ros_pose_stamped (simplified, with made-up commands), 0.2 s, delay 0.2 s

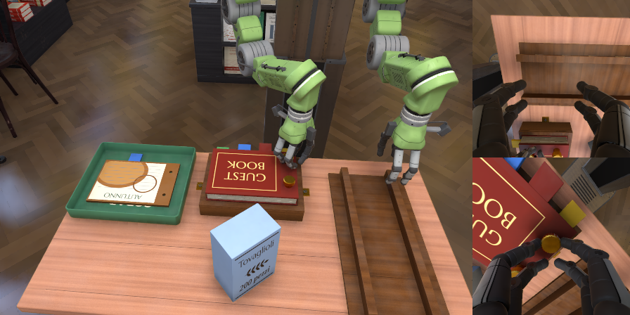R 391 -41 936, 0 0 -100, -73 68 0, 26, tips 18 -21 147, 18 21 147, -18 12 144, -18 -12 144. L 435 204 984, 0 -1 -100, 100 4 0, 79, tips 18 48 146, 18 -48 146, -18 -48 147, -18 48 146. Base. Camera 1095 -113 1609, -71 -9 -69, -12 99 0
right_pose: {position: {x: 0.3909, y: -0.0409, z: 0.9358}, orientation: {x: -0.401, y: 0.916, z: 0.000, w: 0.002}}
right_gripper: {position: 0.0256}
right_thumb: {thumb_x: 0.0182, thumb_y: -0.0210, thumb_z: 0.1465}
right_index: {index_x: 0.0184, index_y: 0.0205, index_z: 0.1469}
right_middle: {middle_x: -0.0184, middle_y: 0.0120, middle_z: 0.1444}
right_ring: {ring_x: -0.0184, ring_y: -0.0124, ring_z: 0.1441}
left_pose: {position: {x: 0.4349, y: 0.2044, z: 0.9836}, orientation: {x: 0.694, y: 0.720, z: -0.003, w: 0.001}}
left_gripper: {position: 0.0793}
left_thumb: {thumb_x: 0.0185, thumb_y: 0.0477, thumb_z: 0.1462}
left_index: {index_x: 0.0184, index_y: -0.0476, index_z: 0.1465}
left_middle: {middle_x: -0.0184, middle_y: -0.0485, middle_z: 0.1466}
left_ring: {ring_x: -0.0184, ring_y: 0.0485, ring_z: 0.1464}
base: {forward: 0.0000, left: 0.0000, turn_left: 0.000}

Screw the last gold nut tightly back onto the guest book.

right_pose: {position: {x: 0.3959, y: -0.0555, z: 0.9361}, orientation: {x: 0.033, y: 0.999, z: 0.000, w: 0.003}}
right_gripper: {position: 0.0096}
right_thumb: {thumb_x: 0.0185, thumb_y: -0.0149, thumb_z: 0.1447}
right_index: {index_x: 0.0184, index_y: 0.0113, index_z: 0.1443}
right_middle: {middle_x: -0.0184, middle_y: 0.0118, middle_z: 0.1444}
right_ring: {ring_x: -0.0184, ring_y: -0.0123, ring_z: 0.1442}
left_pose: {position: {x: 0.4349, y: 0.2041, z: 0.9837}, orientation: {x: 0.694, y: 0.720, z: -0.004, w: 0.000}}
left_gripper: {position: 0.0794}
left_thumb: {thumb_x: 0.0185, thumb_y: 0.0478, thumb_z: 0.1462}
left_index: {index_x: 0.0184, index_y: -0.0479, index_z: 0.1465}
left_middle: {middle_x: -0.0184, middle_y: -0.0484, middle_z: 0.1467}
left_ring: {ring_x: -0.0184, ring_y: 0.0486, ring_z: 0.1463}
base: {forward: -0.0001, left: -0.0001, turn_left: -0.001}
